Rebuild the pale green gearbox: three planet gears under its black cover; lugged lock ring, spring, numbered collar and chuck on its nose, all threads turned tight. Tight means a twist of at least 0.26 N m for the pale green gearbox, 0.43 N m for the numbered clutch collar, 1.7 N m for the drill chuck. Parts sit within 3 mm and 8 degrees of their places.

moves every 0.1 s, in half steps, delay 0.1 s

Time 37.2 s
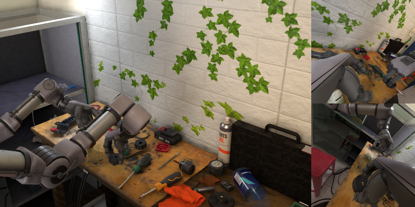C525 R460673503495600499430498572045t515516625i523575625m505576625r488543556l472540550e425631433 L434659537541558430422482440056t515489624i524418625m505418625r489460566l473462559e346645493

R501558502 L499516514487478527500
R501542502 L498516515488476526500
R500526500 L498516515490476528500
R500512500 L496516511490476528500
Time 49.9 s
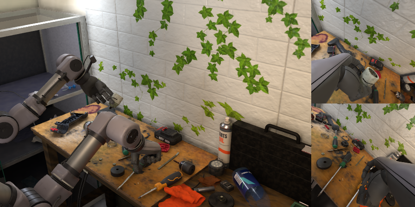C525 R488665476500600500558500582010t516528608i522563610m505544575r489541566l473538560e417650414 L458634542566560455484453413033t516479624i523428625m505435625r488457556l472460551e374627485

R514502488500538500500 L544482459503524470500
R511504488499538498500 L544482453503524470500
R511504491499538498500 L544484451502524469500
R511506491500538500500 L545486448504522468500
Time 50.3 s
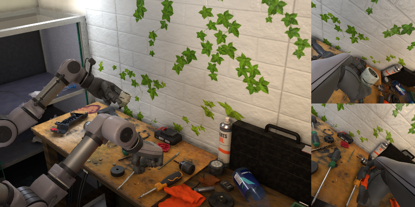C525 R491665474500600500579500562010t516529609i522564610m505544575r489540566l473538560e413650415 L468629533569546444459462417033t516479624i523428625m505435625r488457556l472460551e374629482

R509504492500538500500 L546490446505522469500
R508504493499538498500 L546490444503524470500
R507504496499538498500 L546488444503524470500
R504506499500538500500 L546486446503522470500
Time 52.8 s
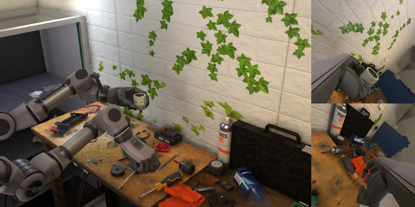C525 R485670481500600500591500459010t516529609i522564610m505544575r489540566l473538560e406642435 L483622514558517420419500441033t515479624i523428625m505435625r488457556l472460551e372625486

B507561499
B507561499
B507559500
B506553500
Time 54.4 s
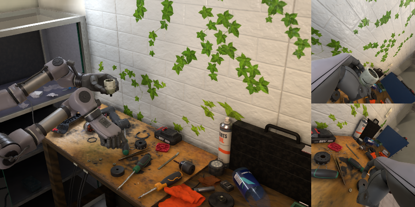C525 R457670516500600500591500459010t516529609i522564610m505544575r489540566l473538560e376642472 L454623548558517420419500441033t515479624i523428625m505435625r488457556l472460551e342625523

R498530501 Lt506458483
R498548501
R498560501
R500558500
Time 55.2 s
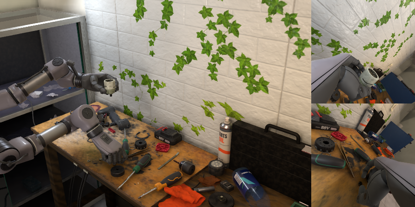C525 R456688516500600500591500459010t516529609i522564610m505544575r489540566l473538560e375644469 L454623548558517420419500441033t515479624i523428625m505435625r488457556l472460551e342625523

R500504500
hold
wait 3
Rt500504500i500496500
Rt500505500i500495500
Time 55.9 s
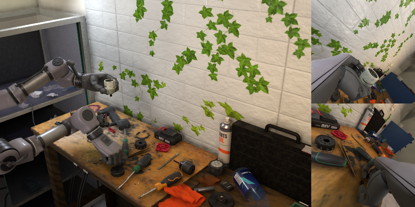C525 R456690516500600500591500459010t516529609i522564610m505544575r489540566l473538560e375645469 L454623548558517420419500441033t515479624i523428625m505435625r488457556l472460551e342625523

Ri500495500
Rt500503500i500495500
Rt500502500i500495500
Rt500502500i500495500
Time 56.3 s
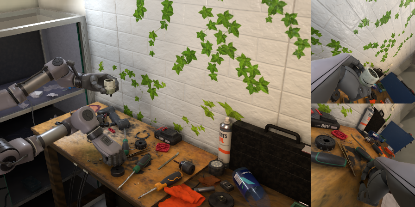C525 R456690516500600500591500459002t516534609i522557610m505544575r489540566l473538560e375645469 L454623548558517420419500441033t515479624i523428625m505435625r488457556l472460551e342625523

Rt500499499i500499499
Rt501502498i500498498m500500499r500500499l500500499
Rt501505497i500496497m500500497r500500497l500500497
Rt501507497i500494497
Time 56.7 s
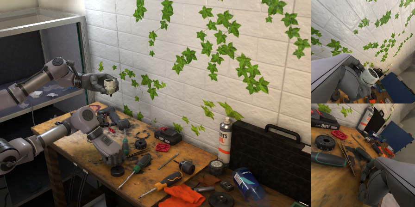C525 R456690516500600500591500459001t516533608i522555609m505544574r489540565l473538559e375645469 L454623548558517420419500441033t515479624i523428625m505435625r488457556l472460551e342625523

Rm500500497r500500497l500500497
Rt501507497m500500497r500500497l500500498
Ri499493496m500500497r500500497l500500498
Rm500500497r500500497l500500498
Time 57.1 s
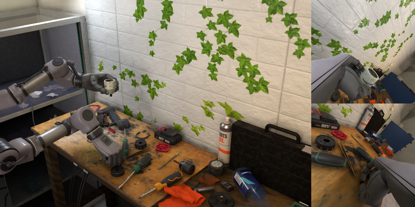C525 R456690516500600500591500459001t515534608i522555610m505544570r489540561l473538556e375645469 L454623548558517420419500441033t515479624i523428625m505435625r488457556l472460551e342625523

hold
R500490500m500500497r500501497l500501498
R501476502
R501454502500498500500m500500497l500501498
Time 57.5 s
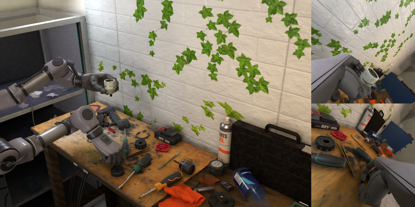C525 R456688516500600500591500459001t515534608i522555610m505544566r488540558l473538553e375645469 L454623548558517420419500441033t515479624i523428625m505435625r488457556l472460551e342625523

R501432502500496500500m500500497r500501499l500501498
R503424503500488500500 L500508500
R508430506500476500500 L501522502503500500500
R509438508499468498500m500501499r500502499l500501499 L501540502506500500500
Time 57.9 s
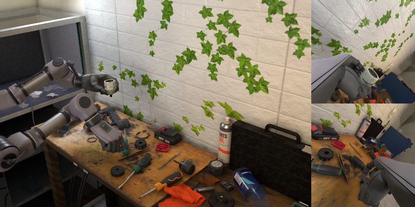C525 R457674517500600500594500465001t515534608i522555610m505544563r488542557l472539551e375643471 L454624548558517420419500441033t515479624i523428625m505435625r488457556l472460551e342625523

R508442509500464500500 L501554502508502501500
R508440512500464500500 L501554502508502501500
R509436513500464500500 L503542500
R509430516500464500500 L503526500503500500500
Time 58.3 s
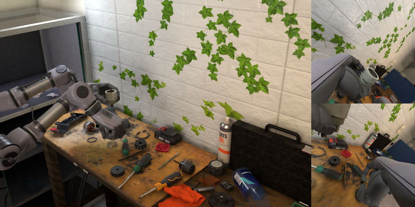C525 R459661519500600500600500491002t515534608i522555610m505545562r488543556l472540550e376642471 L454635549557522421418503442033t515479624i523428625m505435625r488457556l472460551e341625524

R509424519500462500500
R506422522500462500500
R505416524500462500500
R505412524500464500500
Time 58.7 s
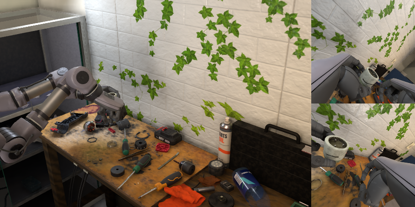C525 R460644523501600500598500519002t515534608i522555610m505545562r488543556l472540550e380638475 L455637549557523421418504442033t515479624i523428625m505435625r488457556l472460551e341625525

R505410527500464500500
R504414529500464500500
R505420530500462500500
R504432531501462502500
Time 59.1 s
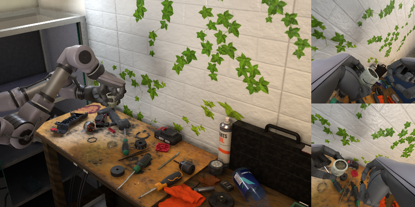C525 R461626529501600500589499545002t515534608i522555610m505545562r488543556l472540550e388629480 L455637549557523421418503442033t515479624i523428625m505435625r488457556l472460551e341625525

R502446533501464502500
R502462538500464500500
R500480543500464500500
R498492544501466502500
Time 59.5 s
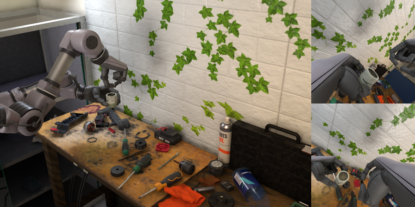C525 R461615537500600500573500568002t515534608i522555610m505545562r488543556l472540550e395619483 L455637549557523421418503442033t515479624i523428625m505435625r488457556l472460551e341625525

R499500538501470502500
R501504531500476500500
R500504521502484499500
R501502513502490499500
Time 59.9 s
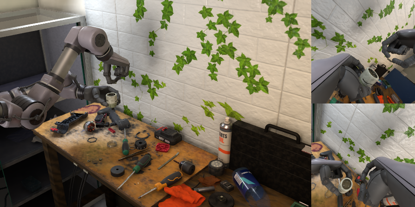C525 R461615544500600499558501582002t515534608i522555610m505545562r488543556l472540550e398614484 L455637549557523421418503442033t515479624i523428625m505435625r488457556l472460551e341625525

R500502506
hold
hold
R496498501499488498500 L500494497499502496500
R490498501496474495500 L502486493498504491500
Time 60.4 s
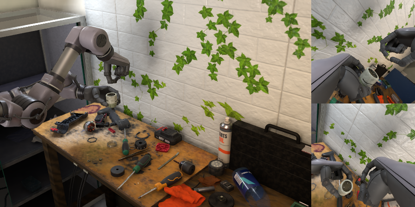C525 R461615546500600500555500583002t515534608i522555610m505545562r488543556l472540550e398614484 L455637549557523421418503442033t515479624i523428625m505435625r488457556l472460551e341625525

R483496502492460494500 L502478490496506490500
R476496503491448492500 L504476489495508488500
R473494502491442492500 L502480490497508487500
R474494501491446492500 L502484493496506490500
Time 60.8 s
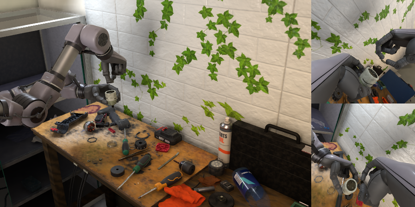C525 R457615546506600495529503596002t515534608i522555610m505545562r488543556l472540550e399612484 L455633546555517418416508446033t515479624i523428625m505435625r488457556l472460551e341624526

R482496500493458495500 L502490496
R487498501495472497500
R494498500499486498500
hold
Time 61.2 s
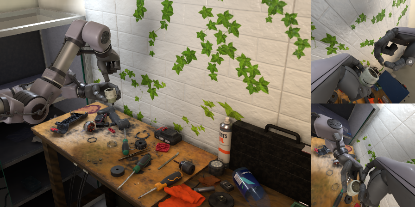C525 R453614546512599493498507600002t515534608i522555610m505545562r488543556l472540550e400610485 L455631545553513416415511448033t515479624i523428625m505435625r488457556l472460551e341623527

hold
hold
R501504502498504504500
R503508500497506508500
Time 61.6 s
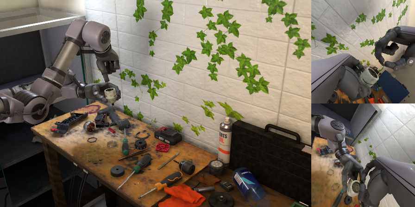C525 R453614546512599493496507600002t515534608i522555610m505545562r488543556l472540550e400610485 L455631545553513416415511448033t515479624i523428625m505435625r488457556l472460551e341623527

R502512499495510515500
R503516497496514520500
R504522499494518524500
R504522499494518524500
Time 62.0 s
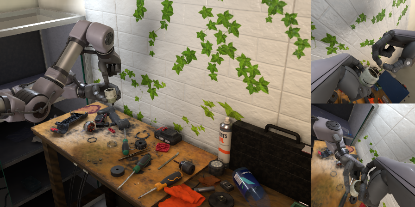C525 R453617545501599490502510599002t515534608i522555610m505545562r488543556l472540550e402609484 L455631545553513416415511448033t515479624i523428625m505435625r488457556l472460551e341623527

R503518500496516522500
R502514499496512517500
R502514499498506510500
R502514499
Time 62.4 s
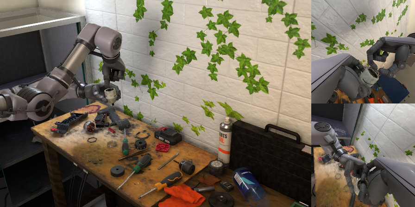C525 R453621545484598486511516598002t515534608i522555610m505545562r488543556l472540550e405606483 L455631545553513416415511448033t515479624i523428625m505435625r488457556l472460551e341623527

R500512500501502502500
hold
R500502500500500500500t503507498
R499502498
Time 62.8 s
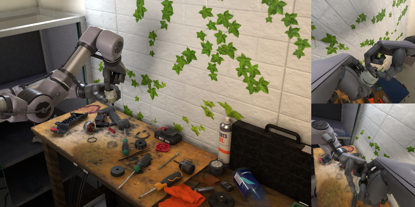C525 R453623545482597487513516598002t515534608i522555610m505545562r488543556l472540550e405608482 L455631545553513416415511448033t515479624i523428625m505435625r488457556l472460551e341623527

R497502500
R497500500
R497500500 Lt506457482m500519491
R497502500500498500500
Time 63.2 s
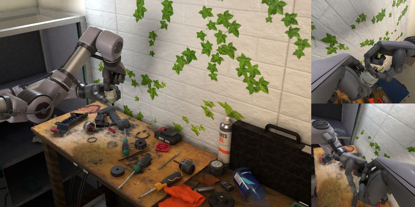C525 R453623545482597487512516598002t516533609i522555610m505545562r488543556l472540550e405608482 L455631545553513416415511448033t515479624i523428625m505435625r488457556l472460551e341623527

R496502501503486492500
R494502500508474485500
R494502500508468482500
R496502498507468481500
